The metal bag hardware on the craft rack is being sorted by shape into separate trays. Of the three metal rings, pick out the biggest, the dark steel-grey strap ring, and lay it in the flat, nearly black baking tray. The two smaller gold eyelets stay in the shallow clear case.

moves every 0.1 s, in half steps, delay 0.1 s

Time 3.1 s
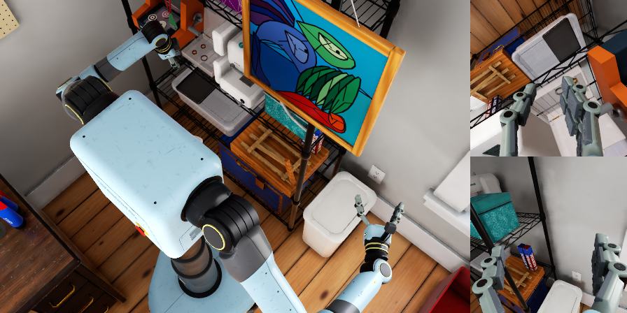C562 R594831380518511598597513481104e530791277 L430834523513594533476471593035e359798459

L536524528525534505500
L539524529525534505500
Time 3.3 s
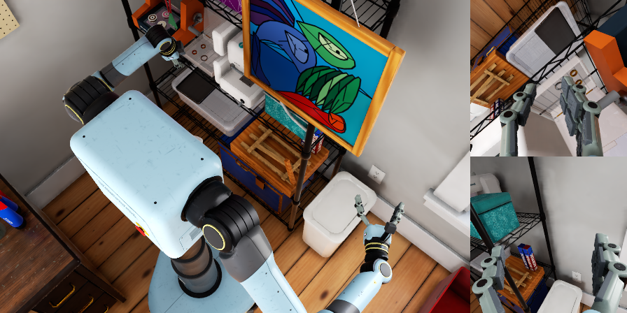C562 R594831380518511598597513481104e530791277 L434837526515591538488463592035e363803456

L541522531525532505500
L543520530527532506500
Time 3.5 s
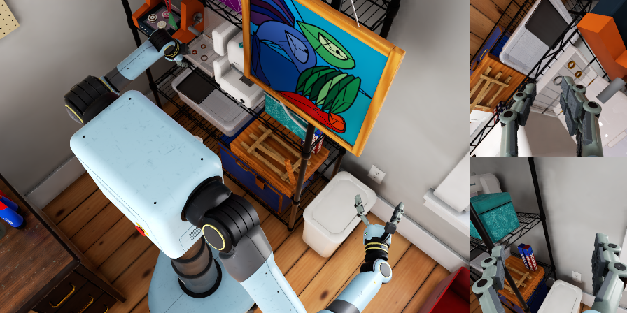C562 R594831380518511598597513481104e530791277 L438840529519588544500455589035e367806454

L548516531527532506500
L550516532525532507500
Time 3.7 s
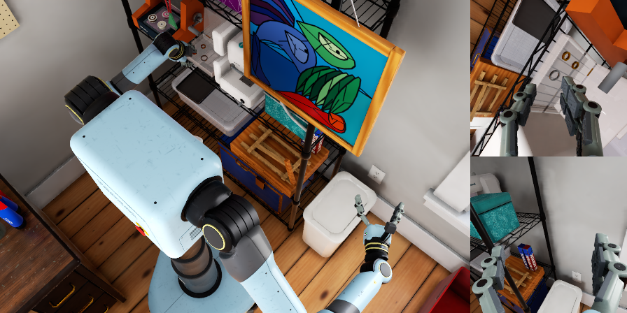C562 R594831380518511598597513481104e530791277 L443842532522584550511447584035e371810451

L554518537521534508500
L558524542518534509500
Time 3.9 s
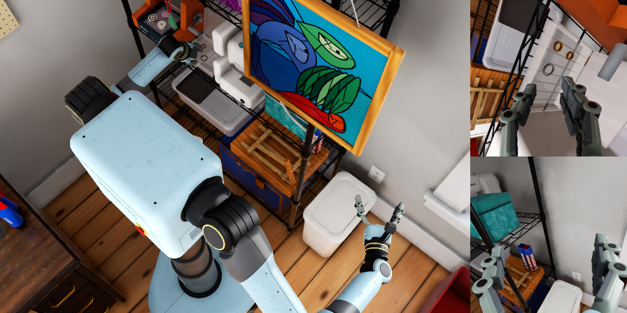C562 R594831379518511598597513481104e530791277 L448843536526580554522441578035e376812450

L551534542503528510500
L541544537485518511500
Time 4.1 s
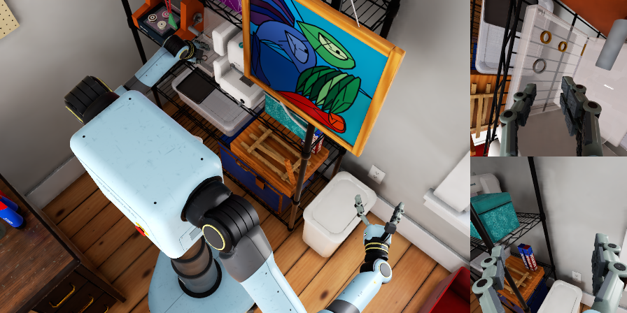C562 R594831380518511598597513481104e530791277 L454846540529579554533439572035e383814450

L524540528473512515500
L508530518469510521500
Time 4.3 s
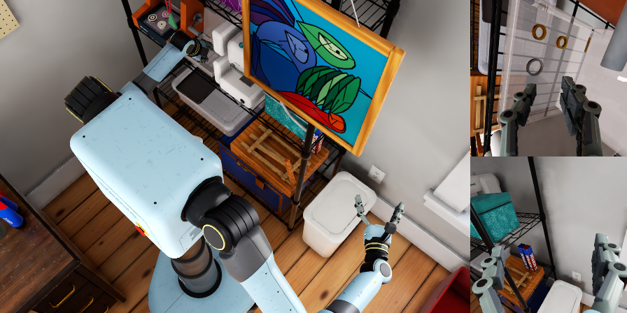C562 R594831380518511598597513481104e530791277 L458851544528584546539446574035e390813453

L495516510473512526500
L489508506476514529500
